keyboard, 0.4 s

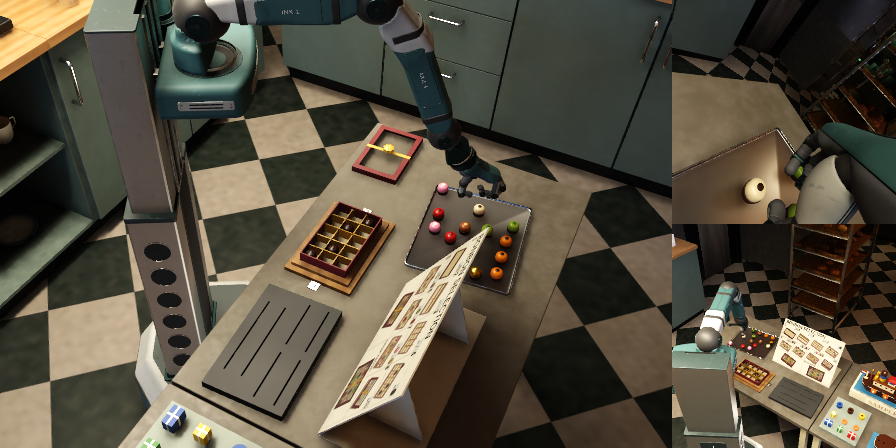R 369 1166 1238, -1 100 0, 100 1 -4, 19, tips 16 23 107, 17 71 108, 6 44 74. Base. Camera 1231, 1 71 70, 100 -2 0

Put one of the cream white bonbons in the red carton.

> d6 f14 w4
